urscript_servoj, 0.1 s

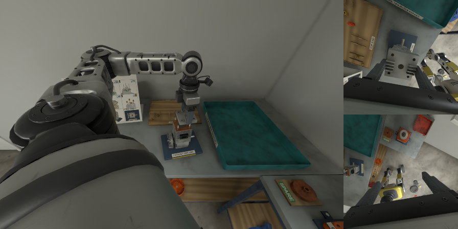R joints 159 38 -121 91 -39 107 -135, 347 -208 540, 0 0 -100, 0 -100 0, 110. L joints 87 77 -85 121 90 -92 19, 358 319 223, 0 0 -100, -43 -90 0, 74. Torso joints 471. Base. Head 53 42. Camera 91 67 550, 45 59 -67, 80 -60 0
servoj([2.7783, 0.6637, -2.1204, 1.5848, -0.6846, 1.8696, -2.3498]) # right
rq_move(0) # right
servoj([1.5168, 1.3369, -1.4847, 2.1152, 1.5790, -1.6060, 0.3330]) # left
rq_move(84) # left
set_torso([0.471])
set_base([0.000, 0.000, 0.0000])
set_head([0.9238, 0.7341])

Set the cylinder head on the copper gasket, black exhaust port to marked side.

servoj([2.7765, 0.6639, -2.1211, 1.5834, -0.6857, 1.8693, -2.3516]) # right
servoj([1.5029, 1.3799, -1.4865, 2.1611, 1.5636, -1.5941, 0.3475]) # left
rq_move(107) # left
set_base([0.000, 0.000, 0.0001])
